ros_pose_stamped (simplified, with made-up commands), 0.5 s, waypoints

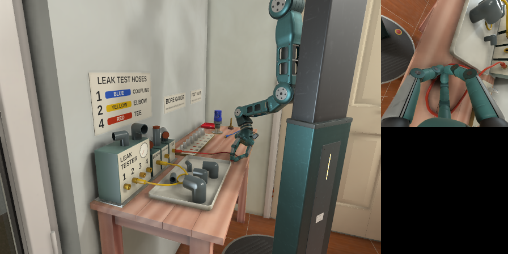R 181 136 817, -13 66 -74, 78 53 34, 1, tips 0 -9 152, 6 3 150, -9 5 152. Base. Camera -570 802 1211, 84 -48 -24, -49 -87 1
pose: {position: {x: 0.1813, y: 0.1356, z: 0.8173}, orientation: {x: -0.385, y: -0.848, z: -0.296, w: 0.211}}
gripper: {position: 0.0009}
thumb: {thumb_x: 0.0000, thumb_y: -0.0093, thumb_z: 0.1519}
index: {index_x: 0.0060, index_y: 0.0034, index_z: 0.1504}
middle: {middle_x: -0.0087, middle_y: 0.0050, middle_z: 0.1524}
base: {forward: 0.0000, left: 0.0000, turn_left: 0.000}

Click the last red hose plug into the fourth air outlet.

pose: {position: {x: 0.2328, y: 0.1013, z: 0.8175}, orientation: {x: -0.293, y: -0.886, z: -0.270, w: 0.239}}
gripper: {position: 0.0000}
thumb: {thumb_x: 0.0000, thumb_y: -0.0080, thumb_z: 0.1511}
index: {index_x: 0.0056, index_y: 0.0030, index_z: 0.1511}
middle: {middle_x: -0.0055, middle_y: 0.0032, middle_z: 0.1505}
